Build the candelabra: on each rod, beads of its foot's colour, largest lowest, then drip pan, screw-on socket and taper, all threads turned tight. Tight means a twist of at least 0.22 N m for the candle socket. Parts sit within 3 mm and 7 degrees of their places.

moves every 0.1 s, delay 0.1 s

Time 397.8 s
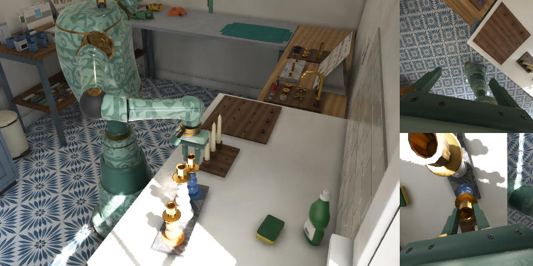C536 R493685472500600501418500557033e421622462 L513611678501600500502500400110e448572706

R501501498500553500500
R500501498500553500500
R500501499500546500500
R500501499500536500500
R500501499500521500500
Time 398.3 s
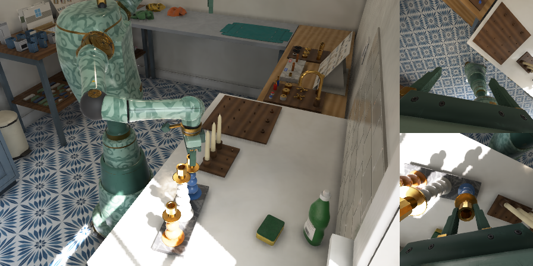C536 R493685471500600500496500600033e421623462 L513611678501600500502500400110e448572706

hold
hold
R500501499500496500510
R500501499500491500500
R500501500500480500500
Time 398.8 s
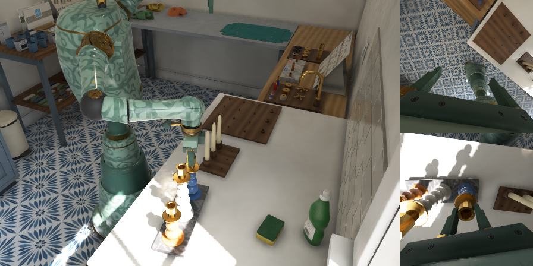C536 R493686471500600500503500600043e421623462 L513611678501600500502500400110e448572706

R500500501500469500500
R499499500500459500500
R499499500500452501500
R500499500500448500500
R500500500500447500500
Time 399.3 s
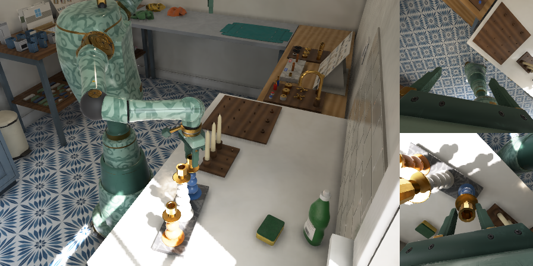C536 R493686471500600500437499578043e421622462 L513611678501600500502500400110e448572706

R499500500500447500500
R500499500500447500500
R500499500500448500500e502496500
R500499500500448500500
R499499500500448500500
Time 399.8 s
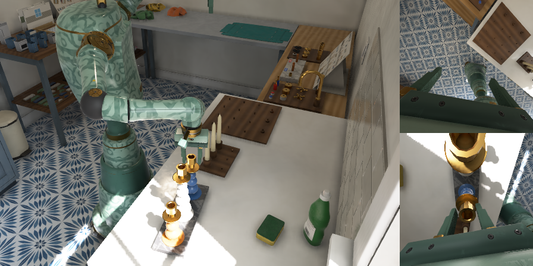C536 R493686471500600501401500489043e422621462 L513611678501600500502500400110e448572706

R499500500500447500500
R500500499500447500500
R500499499500447500500
R500499500500448500500
R499500500500448500500
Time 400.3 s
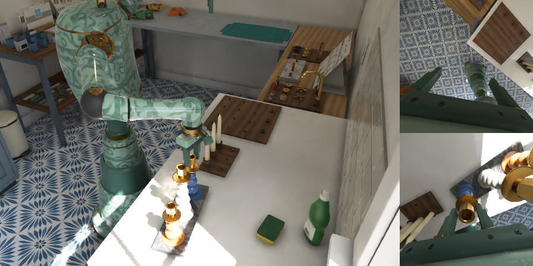C536 R493686471500600500456500410043e422620462 L513611678501600500502500400110e448572706

R499500500500447500500
R500499500500447500500
R500499500500447500500
R500500501500447500500
R499500501500448500500
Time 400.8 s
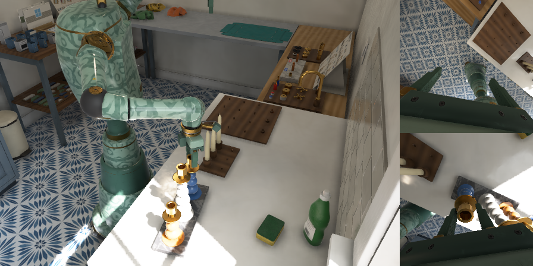C536 R493686471500600500552500415043e422620462 L513611678501600500502500400110e448572706

R499499500500448500500
R500499500500448500500
R500500500500447501500
R500500500500447501500
R500499500501448500500
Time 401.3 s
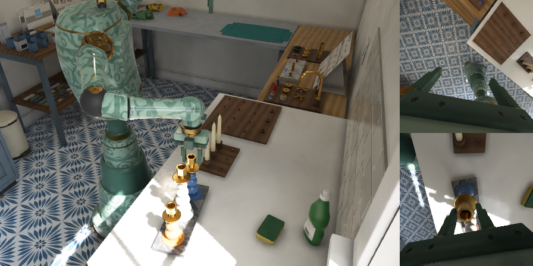C536 R493686471500600500600500498043e422619462 L513611678501600500502500400110e448572706

R499499500501447500500
R499500500500448500500
R500500500500455500500
R500499500500465500483
R500499500500479500500
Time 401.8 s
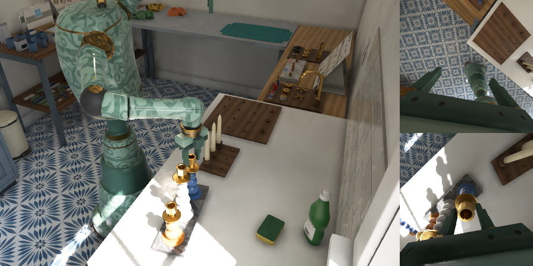C536 R493686471500600501562500578040e422619462 L513611678501600500502500400110e448572706

R499500500500491500500
hold
R499500500500500500492
hold
hold
R499500500500515500500
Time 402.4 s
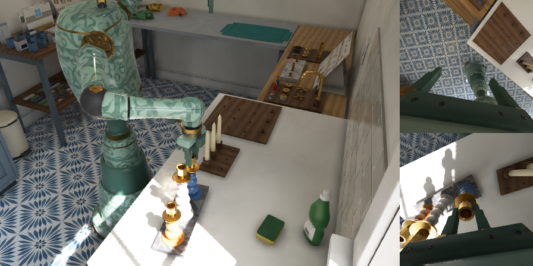C536 R493686471500600500551500586033e422619462 L513611678501600500502500400110e448572706

R499500500500531500500
R499500500500542500500
R499500501500549500500
R500500501500553500500e501498500
R500500501500554500500
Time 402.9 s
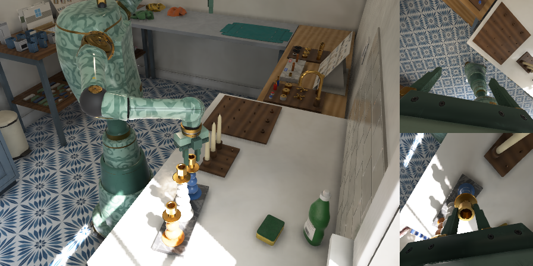C536 R493686471500600500594500533033e422619462 L513611678501600500502500400110e448572706

R500500501500554500500
R501500501500554500500
R501500501500554500500
R502500501500554500500
R502500501500553500500
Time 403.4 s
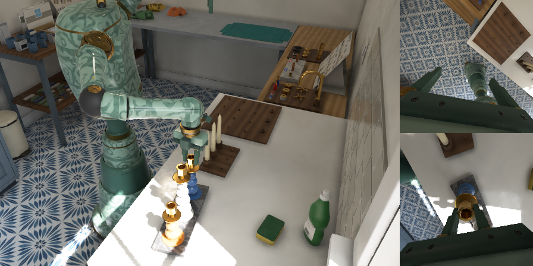C536 R493686471500600500577500436033e421619462 L512611678501600500502500400110e448572706

R503500501500553500500
R503500500500554500500
R503500500500553500500
R503500500499554500500
R503500499499554499500
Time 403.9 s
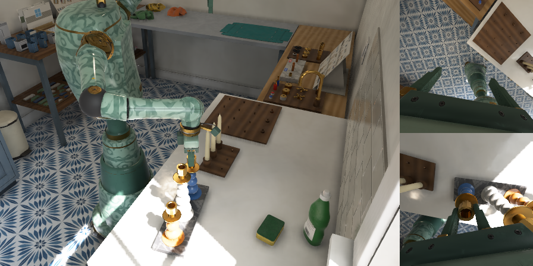C536 R493686471499600501486500401033e422620462 L512611678501600500502500400110e448572706

R503500499499554499500
R503500498499554499500
R503500498499553500500
R503500497499553500500
R502500497499554499500
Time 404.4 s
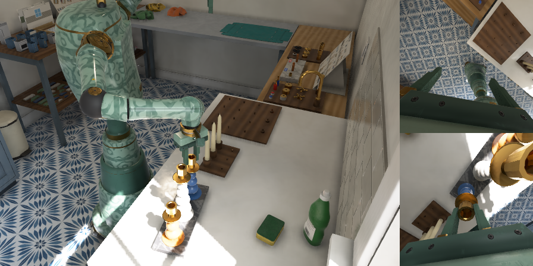C536 R493686472499600501408500460033e422621462 L512611678501600500502500400110e448572706

R502500497499554499500
R502499497499553500500
R501499497499554500500
R501499497499554500500e501499500
R500499497499554500500
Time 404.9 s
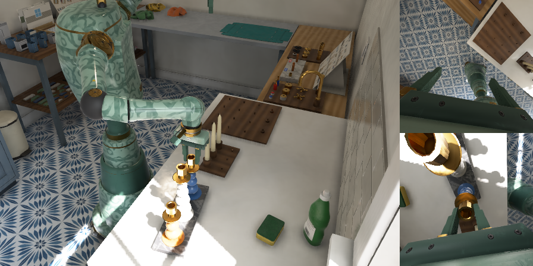C536 R493686472500600501418499557033e422622462 L513611678501600500502500400110e448572706

R500499497499554500500
R499499498499552500500
R499499498499545500500
R499499499499536500500
R499499499499521500500
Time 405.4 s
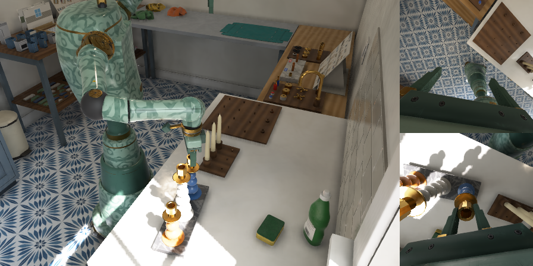C536 R494686471500600501497499600033e421623462 L513611678501600500502500400110e448572706

hold
hold
R499499499500496500510
R499499500500491500500
R499499500499481500500
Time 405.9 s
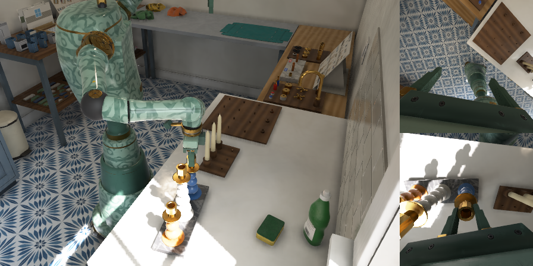C536 R493686471500600501505499600043e421623462 L513611678501600500502500400110e448572706

R500500500499469500500
R500500500500458500500
R500500500500451500500
R499500500500448500500
R499499500500448500500
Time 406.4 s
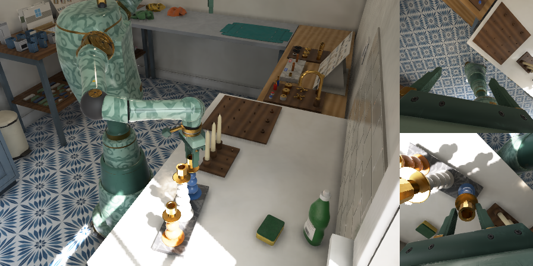C536 R493686471500600500438500578043e421622462 L513611678501600500502500400110e448572706

R500499500500448501500
R500500500500447501500
R500500500500447500500
R499499500500447500500
R499499500500447500500
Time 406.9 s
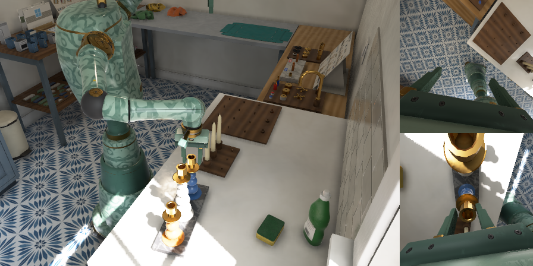C536 R493686471499600500401500490043e422621462 L513611678501600500502500400110e448572706

R499500500500447500500
R500500500500447500500
R500499500500447500500
R500499500500448500500
R500499500500448500500
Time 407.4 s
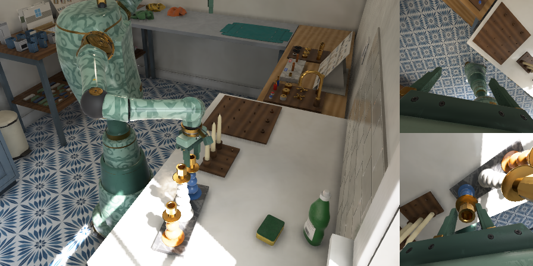C536 R493686471500600500456500410043e422621462 L513611678501600500502500400110e448572706

R499500500500447500500
R499500499501447500500
R500499499501447500500
R500500500500447500500
R500500501500448500500
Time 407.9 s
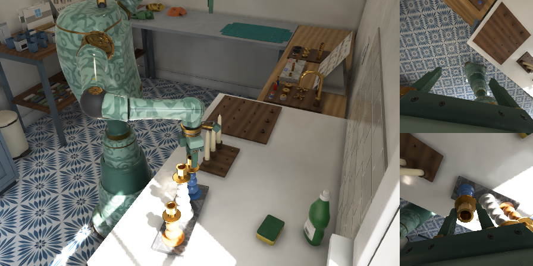C536 R493686471500600500552500415043e422620462 L513611678501600500502500400110e448572706

R500499500500448500500
R500499500500447500500
R499500500500447500500
R499500500500447500500
R500500500500447500500
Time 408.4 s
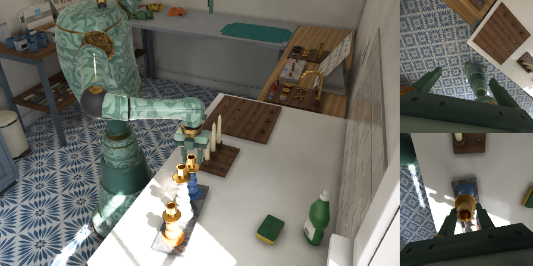C536 R493686471500600500600500498043e422619462 L513611678501600500502500400110e448572706

R500500500500447500500
R500500500500448501500e502496500
R499499500500455501500
R500499500500465500483
R499500500500478500500
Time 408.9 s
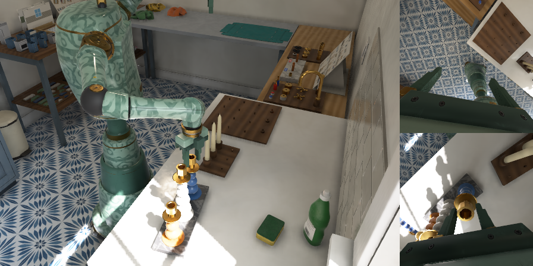C536 R493686471500600500562500578038e422618462 L513611678501600500502500400110e448572706

R499500500500491500500
hold
R499500500500500500492
hold
hold
R499500500500515500500
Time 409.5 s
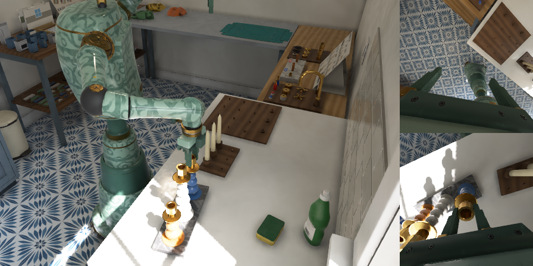C536 R494686471500600500551500586033e422618462 L513611678501600500502500400110e448572706

R499500500500531500500
R499500500500542500500
R500500501500549500500
R500500501500553500500
R500500501500554500500
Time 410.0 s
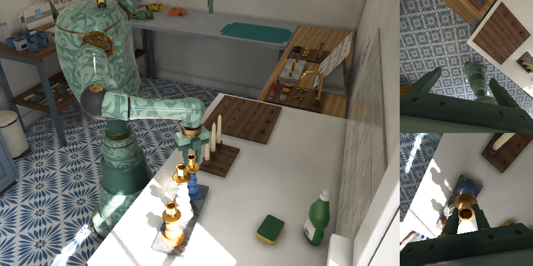C536 R493686471500600500597500523033e422619462 L513611678501600500502500400110e448572706

R501500501500554500500
R501500501499553500500
R502500501499553500500
R502500501499553500500
R503500501499554500500
